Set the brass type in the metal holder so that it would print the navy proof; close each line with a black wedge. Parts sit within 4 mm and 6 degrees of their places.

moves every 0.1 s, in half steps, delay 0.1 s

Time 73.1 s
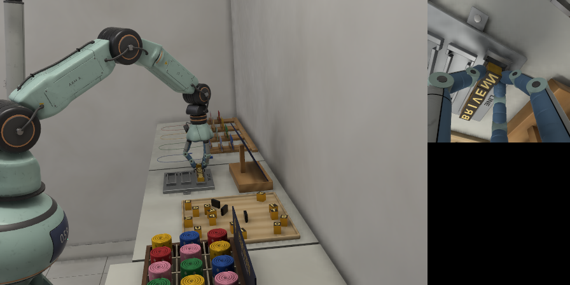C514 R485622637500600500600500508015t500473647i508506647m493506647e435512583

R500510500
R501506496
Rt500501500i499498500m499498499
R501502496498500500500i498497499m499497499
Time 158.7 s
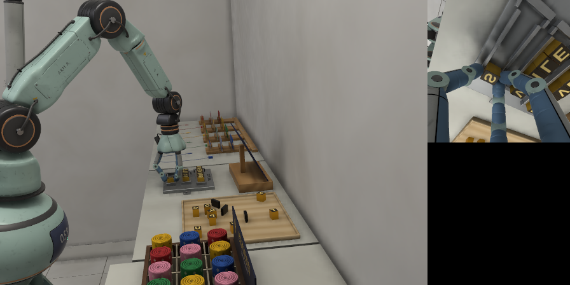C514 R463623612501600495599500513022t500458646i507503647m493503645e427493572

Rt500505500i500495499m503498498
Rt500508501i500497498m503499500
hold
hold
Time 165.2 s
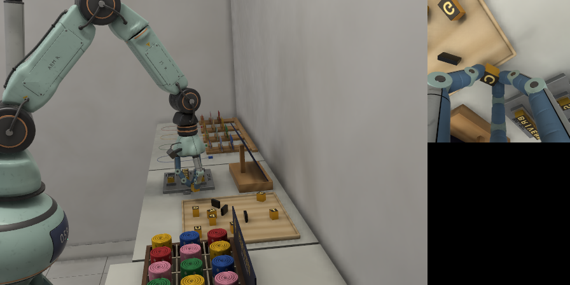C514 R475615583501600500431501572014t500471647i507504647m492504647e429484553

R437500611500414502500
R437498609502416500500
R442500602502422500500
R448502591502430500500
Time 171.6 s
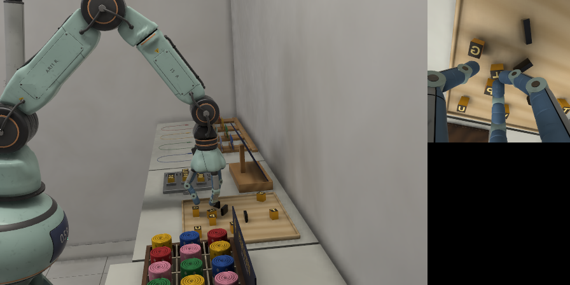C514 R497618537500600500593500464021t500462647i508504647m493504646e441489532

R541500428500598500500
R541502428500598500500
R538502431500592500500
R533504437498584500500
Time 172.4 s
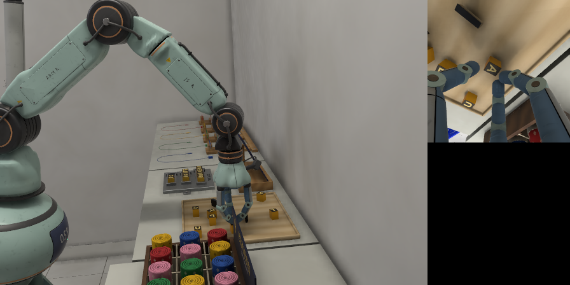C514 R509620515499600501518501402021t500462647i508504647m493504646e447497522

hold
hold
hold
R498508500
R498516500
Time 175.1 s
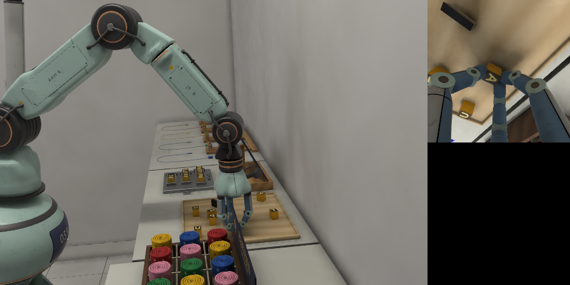C514 R509623515500600500518500402015t500473647i507506647m493506647e448498522

R487450528500488500500
R473464562498474500500
R458486592500462500500
R451496611500456500500
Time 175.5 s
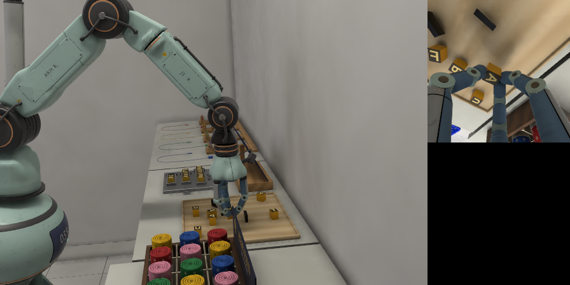C514 R505616525501600500531500405015t500473647i507506647m493506647e442490528

R448498617500454500500
R447500621500452500500
R446500619502452502500
R448500619502452502500
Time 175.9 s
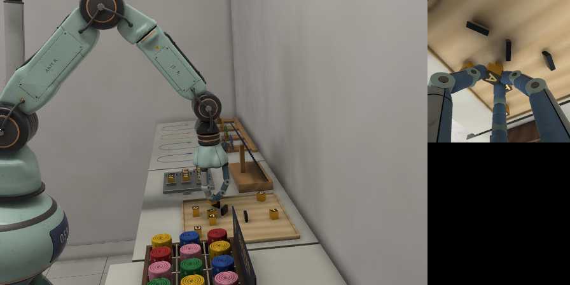C514 R493615550501600499562499422015t500473647i507506647m493506647e436486540

R445500621502450500500
R446500619502452500500
R445498621502452500500
R448500619502452500500
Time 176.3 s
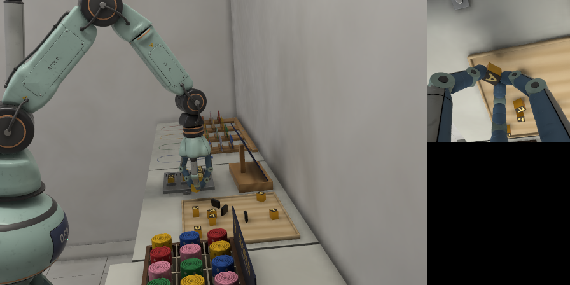C514 R482615576501600500586500449015t500473647i507506647m493506647e431485552

R448500617502452500500
R448500619502450500500
R448500617502452500500
R449500613500454502500
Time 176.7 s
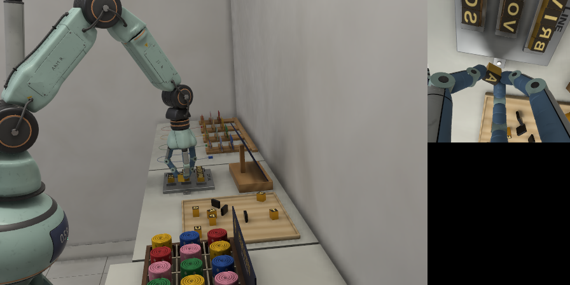C514 R470615602501600501599499484015t500473647i507506647m493506647e427487564

R454502602500460502500
R468502572502472500500
R481502539502484500500
R493500515
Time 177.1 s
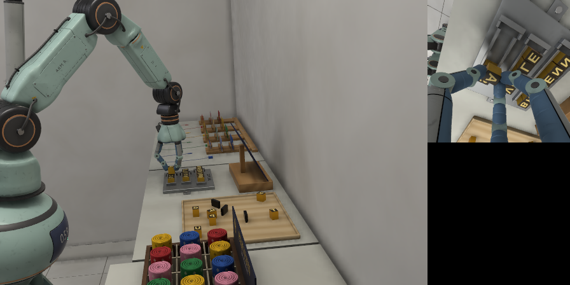C514 R461616620500600500600500510015t500473647i507506647m493506647e424490573

R500500502502498500500
hold
hold
R500508498
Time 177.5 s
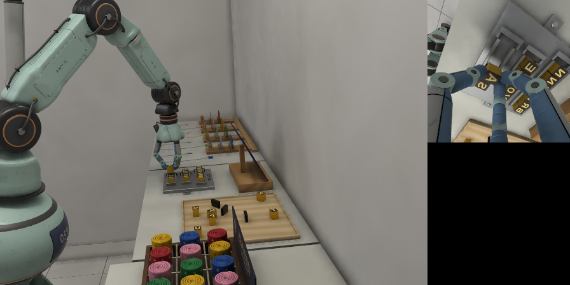C514 R461616621500600501599500512015t500473647i507506647m493506647e424490573

R503516496502500500500
R503522496
R502520498
R500518500
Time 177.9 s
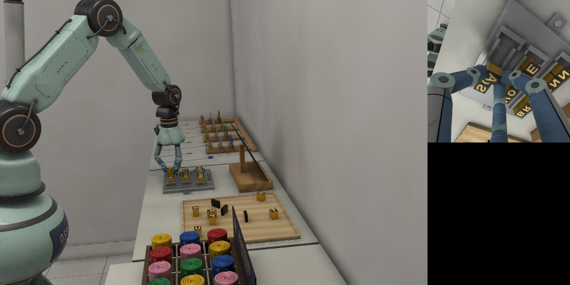C514 R461619621500600502599500512015t500473647i507506647m493506647e426492574

R500516500
R500514500
R500508500
R500504498
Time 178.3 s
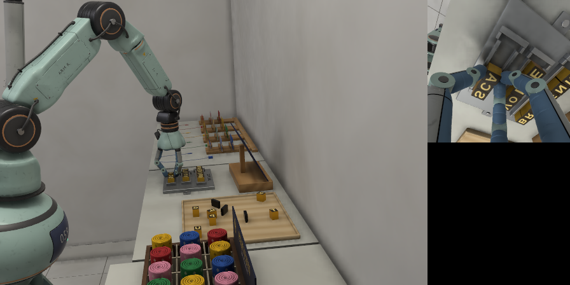C514 R461623621500600502599500512015t500473647i507506647m493506647e427494575

R499502494
hold
hold
hold
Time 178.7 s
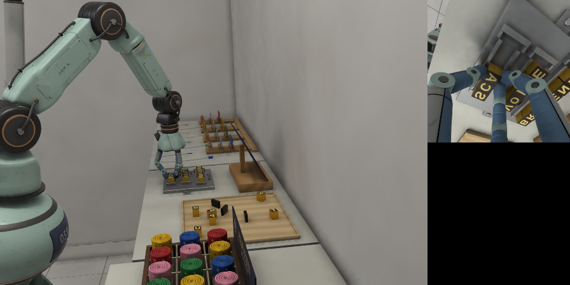C514 R461623620500600502599500512014t500473647i507506647m493506647e427494574

Rt500483499i500496499m501496500
Rt500485499i499494498m501495500
R500500500t500486498i499493497m501494499
Rt500491499
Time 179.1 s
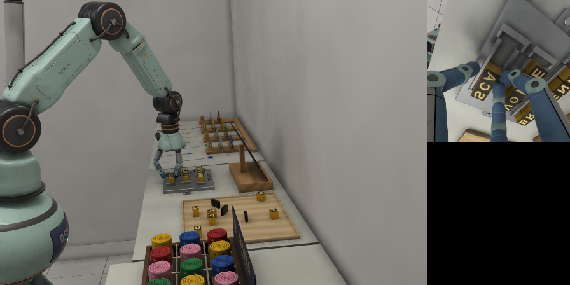C514 R462623620500600502599500512022t500459646i508503647m493503647e427494574

Rt500499501i498495497m501495498
Rt500502501i497497498m501497498
Rt500504501i497498499m501498498
Ri496500500m501500498
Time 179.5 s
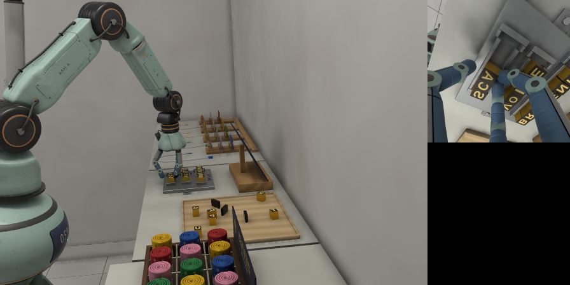C514 R462623620500600502599500512022t500459647i507502646m493502646e427494574

Rt500502500i496501500m501501498
Ri497502500m501502499
Ri498501500m501501500
Rt500501500i500499500m501500501
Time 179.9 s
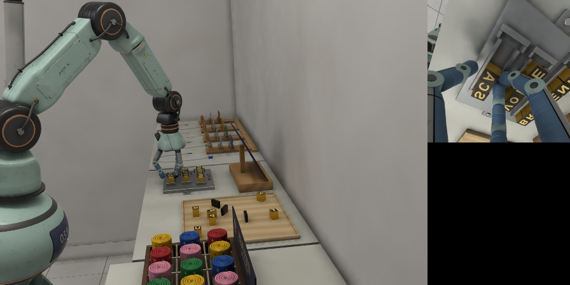C514 R461623620500600502599500512022t500460647i506506647m492506646e427494574

Rt500502500i501499500m501499501
hold
Ri501497499m501497500
Ri501496498m502496499
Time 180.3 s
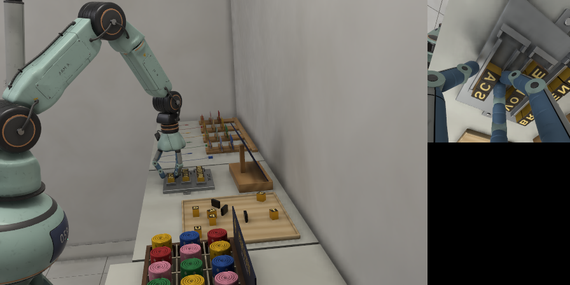C514 R462623620500600502599500512022t500462647i507505647m493505647e427494574

Ri500495497m502495498
Ri500495497m503494498
Ri499496498m503494497
Ri499497499m502495497
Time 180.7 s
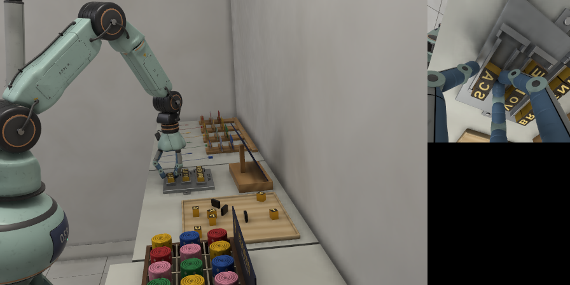C514 R462623620500600502599500512019t500462647i508503645m494503646e427494574

Ri498498501m502496497
Ri499500501m501498498
Ri499501501m500500499
Ri499502500m500501500
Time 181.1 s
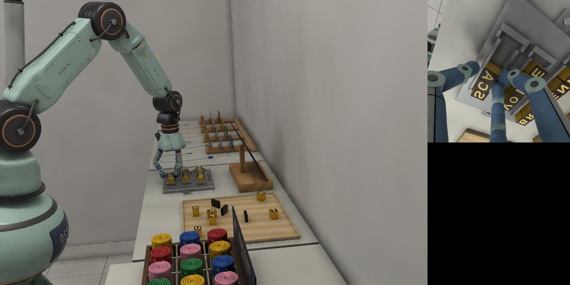C514 R462623620500600502599500512020t500462647i507503647m493503645e427494574

Rm500502501
R502500500i499501500m500501502
R506498501i500499500m501500502
R506488499m501499501
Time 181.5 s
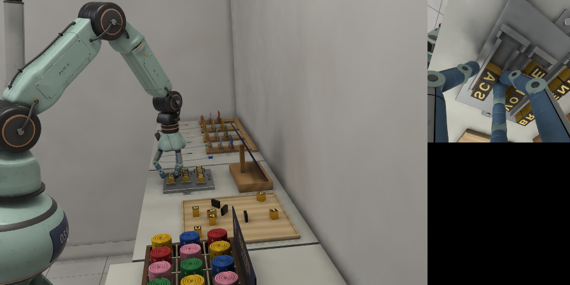C514 R462623620500600502599500512022t500462647i507505647m492505648e427494574

R507478493500502500500m501499499
R522474477500508500500
R542478456500514500500
R563490425500520500500
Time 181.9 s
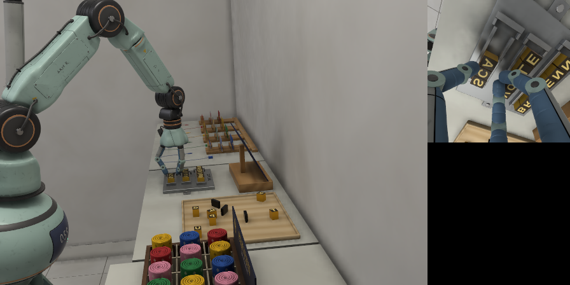C514 R469618614500600502600500504021t500462647i508504647m493504647e428491570

R576498397500524500500
R579500377498526500500
R578500371498526500500
R577500367498526500500
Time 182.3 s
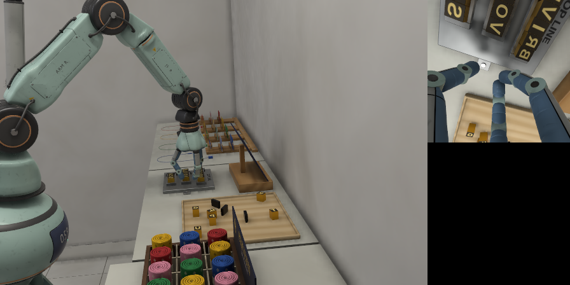C514 R486618587500600502599500485021t500462647i508504647m493504647e435490557

R579500365498526500500
R580500376498526500500
R582500388498526500500
R582500410498524500500
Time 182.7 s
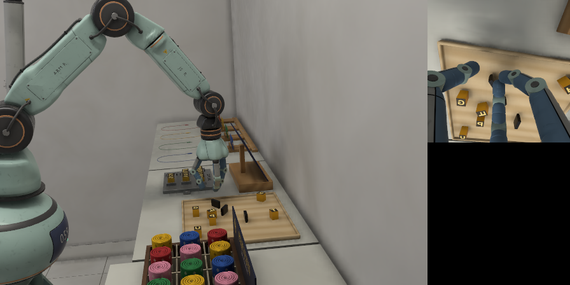C514 R501618564500600502595501468021t500462647i508504647m493504647e442493545

R585500431498526500500
R587500464498526500500
R590500497498526500500
R589504535498524500500
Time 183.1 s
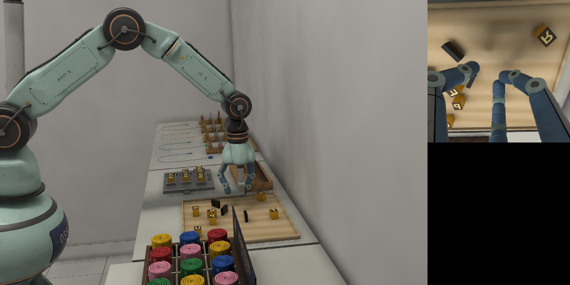C514 R520618555499600501587501451021t500462647i508504647m493504647e451504541

R583508561498522498500
R557510556498516498500
R532510540500508498500
R515506521
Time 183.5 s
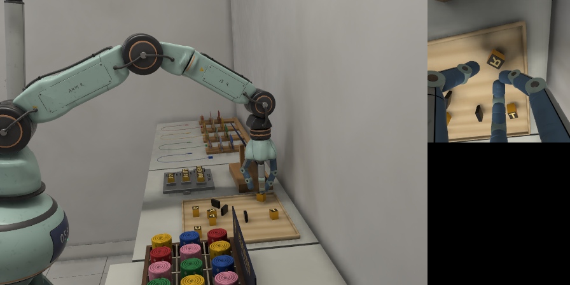C514 R533619565499600500580500440021t500462647i508504647m493504647e457518546

hold
hold
R500502500
R500508498500502500500
R502514498
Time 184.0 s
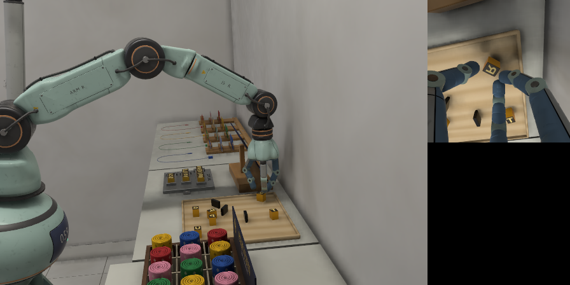C514 R534620566500600500580500440021t500462647i508504647m493504647e458519547

R502520500
R500522500
R500516500
R500510500
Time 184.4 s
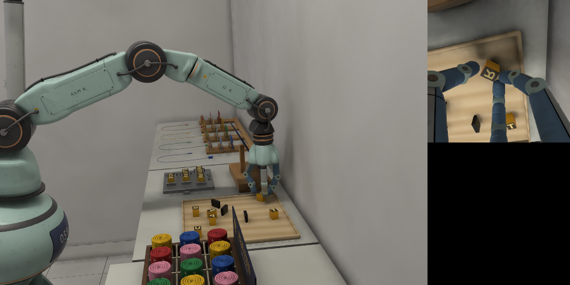C514 R534624566500600500580500440021t500462647i508504647m493504647e459522547

hold
hold
hold
Rt500511500
hold
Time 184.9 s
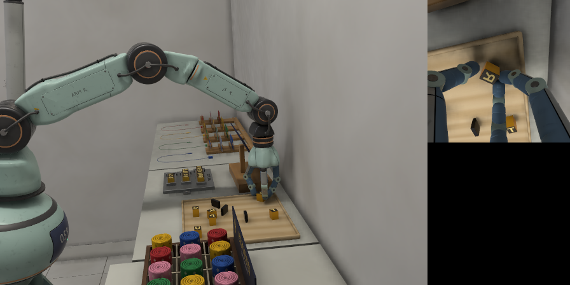C514 R534625566500600500580500440021t500462647i508504647m493504647e459522547

hold
Rt500508499
Rt500511498i499498499m501498499
Rt500513497i498496498m501496498
Rt500514495i498494497m502494497
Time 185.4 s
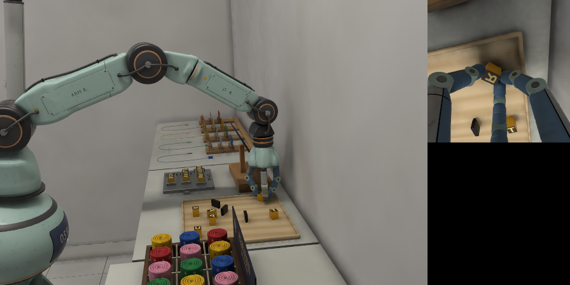C514 R534625566500600500580500440016t500472648i507506647m493506647e459522547

Ri497492496m502491496
Rt500513493i497489496m503489496
hold
hold
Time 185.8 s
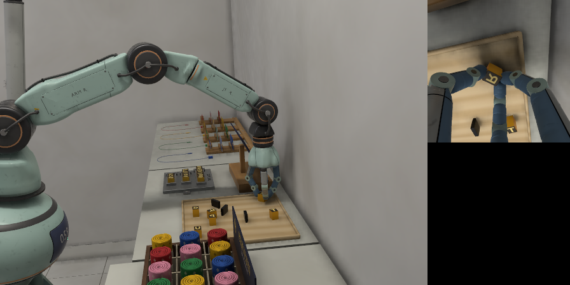C514 R534625566500600500580500440015t500473647i507506647m492506647e459522547

hold
R500488500
R498476498
R491460492500498500500
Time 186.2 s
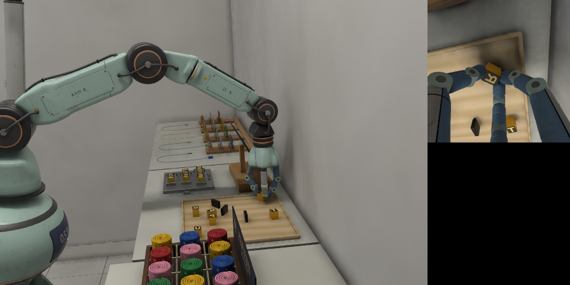C514 R534624566500600500580500440014t500472646i507505647m493505647e458521547

R481450483500496500500
R456462470500488500500
R433484462500482500500
R419496476500478500500
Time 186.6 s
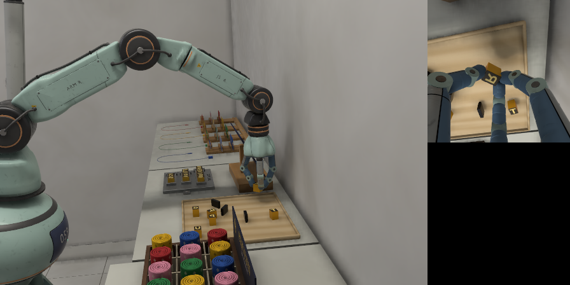C514 R527616561500600500583500445014t500472646i507505647m493505647e452507543

R413498500500476502500
R412500530500476502500
R416500553500476502500
R418500576500476500500
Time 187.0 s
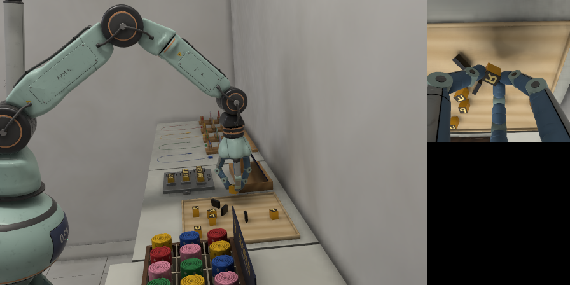C514 R508615563500600500592500460014t500472646i507505647m493505647e443495545

R420498592500476500500
R422498604500476502500
R422500617500476502500
R423500623502476500500
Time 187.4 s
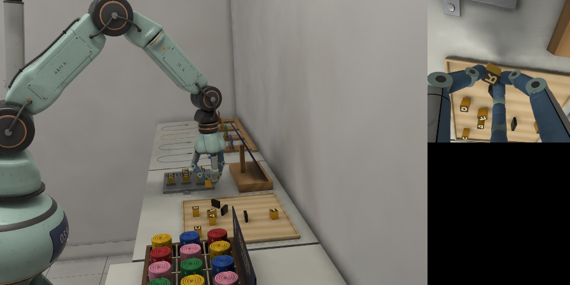C514 R491615584500600500598500478014t500472646i507505647m493505647e436491556

R423500621502478500500
R423498619502478502500
R422500615502476502500
R427500599502478500500
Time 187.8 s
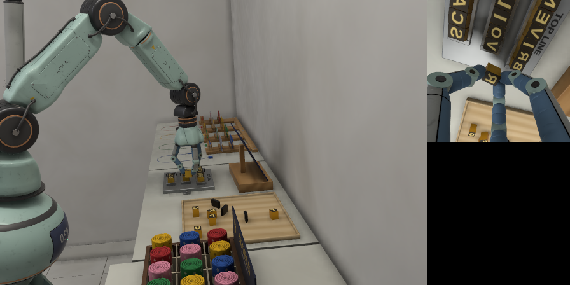C514 R472615613500600500600500497014t500472646i507505647m493505647e429491568

R431502582500480500500
R453502551500486500500
R473502526502492502500
R490500509502496502500
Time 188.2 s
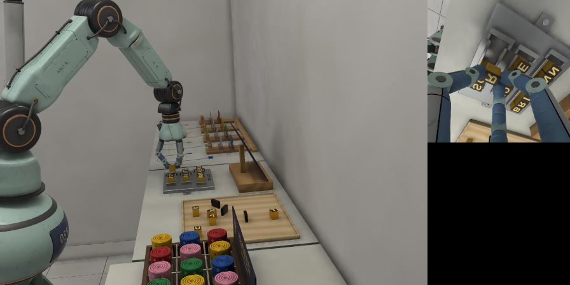C514 R462616625501600500600499508014t500472646i507505647m493505647e424492575

hold
hold
hold
R500510500
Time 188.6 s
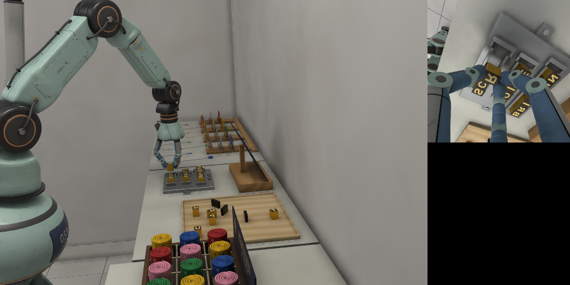C514 R461616626500600501600500509014t500472646i507505647m493505647e424492575

R502520500500498500500
R502524500
R500520500
R500518500
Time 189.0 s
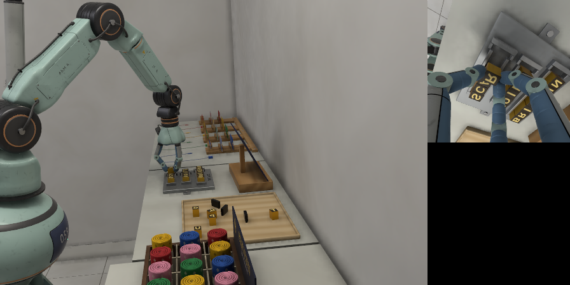C514 R461621626500600500600500510014t500472646i507505647m493505647e425494577

R500516498
R500512498
R500508498
R500506498
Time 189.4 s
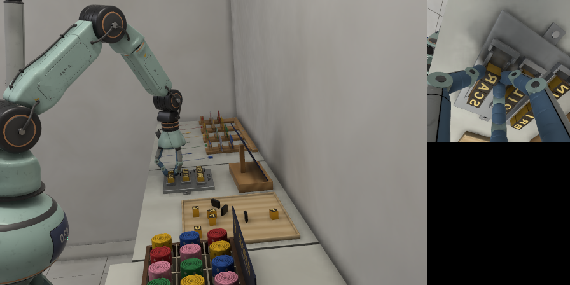C514 R461623625500600501600500510014t500472646i507505647m493505647e426496577

R501502496
Rt500502500i500499500m501499500
Rt500503501i500498500m501498500
Rt500505501i499497500
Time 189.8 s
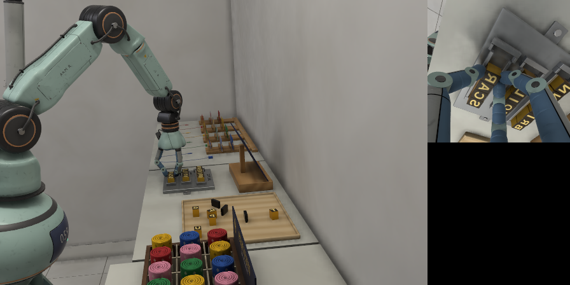C514 R461623625500600501600500510016t500471647i507505647m493505647e426496577

R500502500t500508499i499496499m501496500
Rt500493500i498495499m501495500
Rt500485498i498493498m502494499
Rt500487497i497493497m501493498
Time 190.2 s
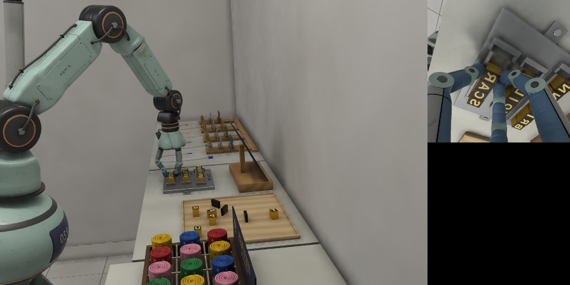C514 R462623625500600501600500510018t500465648i507503647m493503647e427496577

Rt500488498i497495497m501495497
Rt500498500i496497496m501497496
Rt500502501i497500497m500500497
Ri497502498m501502498
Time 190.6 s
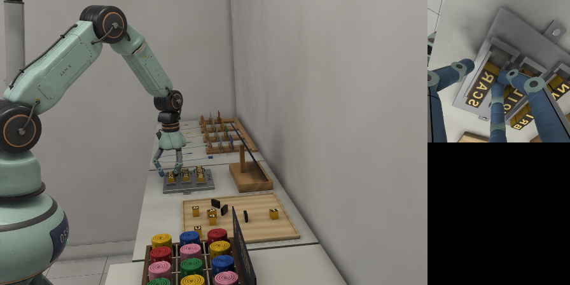C514 R462623625500600501600500510022t500457647i506502645m493502645e427496577

Rt500503501i498504500m501502500
Ri499502501m501501501
Rt500503500i501500501m501500501
Rm501499501
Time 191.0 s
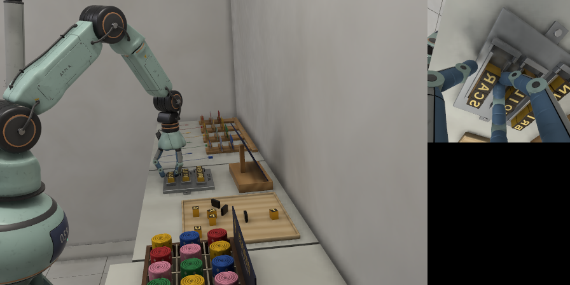C514 R461623625500600501600500510022t500460647i507505646m492505646e427496577

hold
Rm501498501
Ri500499500
R502502500m501497500
R504500501
R504492501
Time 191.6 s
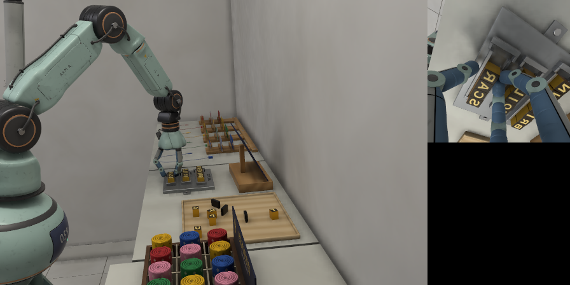C514 R462623625500600500600500510021t500461647i508504647m493503647e427496577

R505480497m501499499
R512474478500496500500m501500498
R520476453500492500500m500501499
R533484422500490500500t500501500
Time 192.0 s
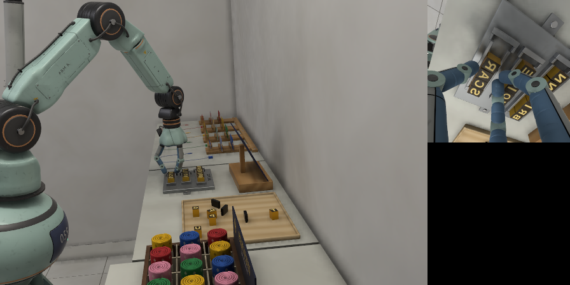C514 R464619620500600501599500513021t500462647i508504647m493503646e426492573

R543494400500486500500
R549500387500484500500
R550500383498484500500
R550500385498484500500m500501500
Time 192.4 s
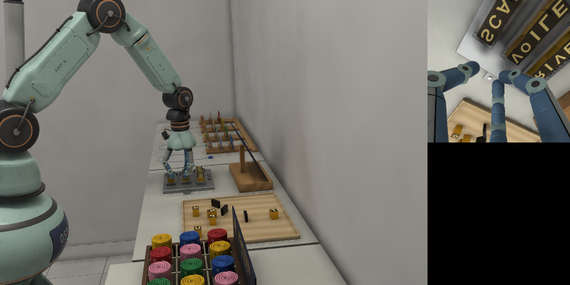C514 R474618597500600501597500524020t500462647i508504647m493503646e431488561

R550500385498482500500
R550500385498482498500
R550500383498484498500
R548500382498484500500
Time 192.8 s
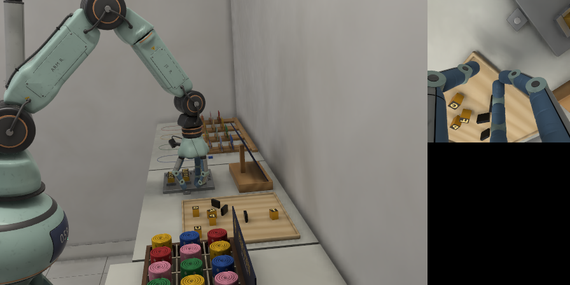C514 R485618571500600501593500536021t500462647i508504647m493504646e435487548

R548500386498484500500
R549504389498484500500
R543508404498486500500
R530510432498490500500
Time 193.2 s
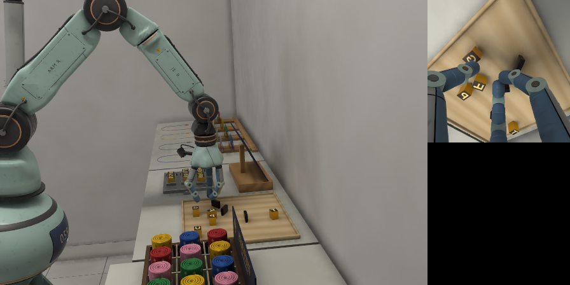C514 R495619548499600501589500546021t500462647i508504647m492504646e440489537

R516510464498494500500
R507506485
R501502496
hold
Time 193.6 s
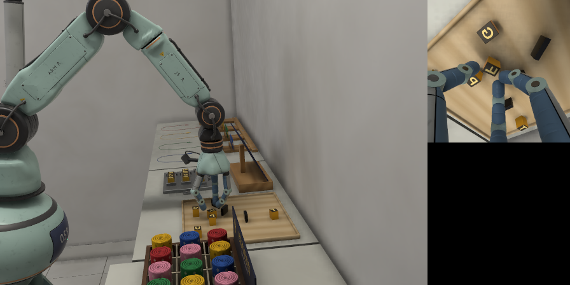C514 R497620543499600500587500549021t500462647i508504647m492504646e442491535

hold
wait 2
R502508500500504500500
R502516502500506500500
R502520502
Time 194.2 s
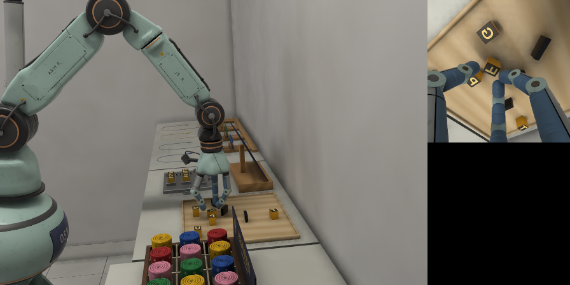C514 R497621543500600500588500547021t500462647i508504647m492504646e442492536

R502520500500502498500
R500516500
R498510500500500500500
R500504500
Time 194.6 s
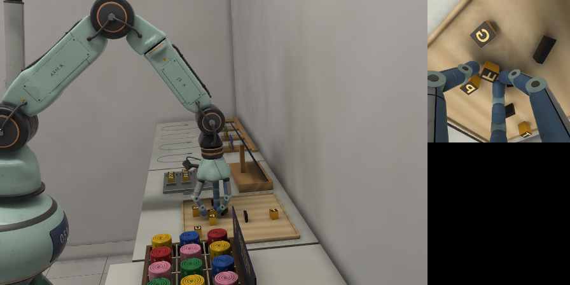C514 R497625543500600500589500546021t500462647i508504647m493504646e444493536

hold
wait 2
Rt500511499
hold
Rt500509500
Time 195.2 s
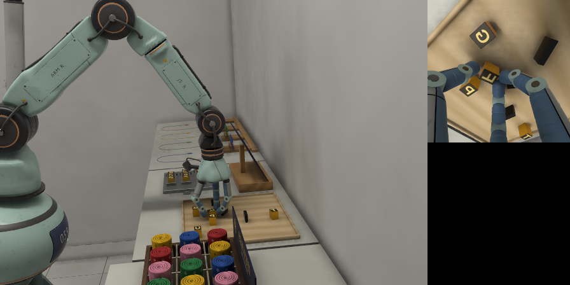C514 R498625543500600500589500546017t500467647i508504647m493504646e444494536

Rt500509499
Rt500512499i498498500m501498501
Rt500514497i498497500m502497500
Rt500515496i497495499m503495500
